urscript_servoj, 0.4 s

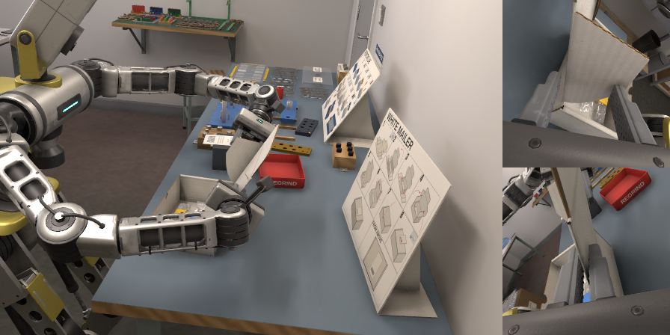R joints 67 36 -58 59 144 -80 -54, 545 -114 153, -10 98 -17, 88 0 -48, 8. L joints 84 38 -82 68 143 -75 -46, 522 84 149, -16 -86 -48, -88 -9 47, 53. Torso joints 357. Base. Camera 682 -1093 677, -10 90 -43, 99 15 7
servoj([1.1699, 0.6289, -1.0173, 1.0305, 2.5146, -1.3989, -0.9437]) # right
rq_move(237) # right
servoj([1.4679, 0.6566, -1.4246, 1.1819, 2.5006, -1.3069, -0.8093]) # left
rq_move(133) # left
set_torso([0.357])
set_base([0.000, 0.000, 0.0000])

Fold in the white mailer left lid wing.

servoj([1.1701, 0.6327, -1.0199, 1.0425, 2.5105, -1.3901, -0.9376]) # right
rq_move(243) # right
servoj([1.4358, 0.4615, -1.3232, 0.9797, 2.4510, -1.3922, -0.8369]) # left
rq_move(199) # left
set_base([0.000, 0.000, -0.0002])
